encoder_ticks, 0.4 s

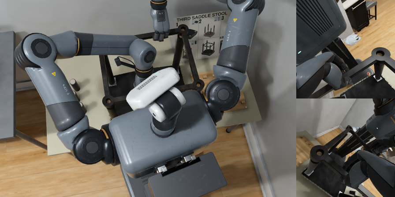R joints 108 62 -124 85 -38 83 28, 502 -191 532, 16 7 -98, -97 16 -15, 14, tips 17 31 123, 25 62 124, 6 61 124, -14 61 120. L joints 117 38 -109 117 -42 68 66, 261 -2 531, 17 6 -98, 97 -17 15, 14, tips 17 -30 124, 25 -60 125, 6 -61 125, -14 -61 121. Torso joints 700. Base. Camera -111 105 1550, 32 -12 -94, -37 -93 0
3280,2754,634,3017,1613,2995,2369,14,17,31,123,25,62,124,6,61,124,-14,61,120,3375,2486,810,3376,1576,2826,2801,14,17,-30,124,25,-60,125,6,-61,125,-14,-61,121,700,0,0,2048

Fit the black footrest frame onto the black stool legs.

3279,2747,616,3020,1620,2975,2363,0,22,64,108,24,45,117,6,50,119,-14,56,119,3367,2478,803,3375,1565,2811,2804,1,23,-65,108,23,-39,116,6,-52,121,-14,-56,119,700,0,0,2048
